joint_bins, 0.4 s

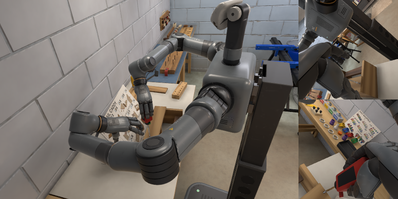R joints 85 40 -70 112 122 -58 -43, 369 126 301, -8 7 -99, -56 82 10, 31, tips -4 19 120, 25 62 123, 6 72 124, -14 67 122. L joints 36 97 -50 98 -34 97 44, 380 298 300, -1 -38 -93, 74 62 -26, 96, tips 16 10 123, 29 -103 124, 6 -103 125, -18 -103 121. Torso joints 776. Base. Camera -7 775 892, 41 -72 -57, -89 -44 -8

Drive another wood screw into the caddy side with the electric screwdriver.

128 128 128 128 128 128 128 43 128 128 128 128 128 128 128 128 128 128 128 128 128 128 128 128 128 128 128 255 128 128 128 128 128 128 128 128 128 128 128 128 128 128 128 128
